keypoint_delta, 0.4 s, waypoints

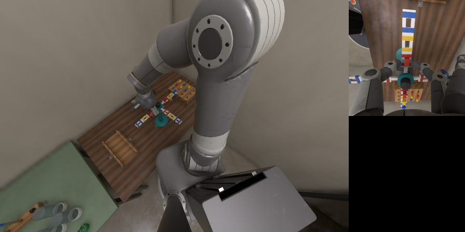R -157 622 400, -5 100 6, -76 -7 65, 27, tips 0 -26 176, 30 123 159, 0 24 178, -30 123 159. Base. Camera 869, 0 86 50, 100 0 0

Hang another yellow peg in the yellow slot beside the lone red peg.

R513437528504500496497500502t500500500i500503498m500501500r500503497 B500500500
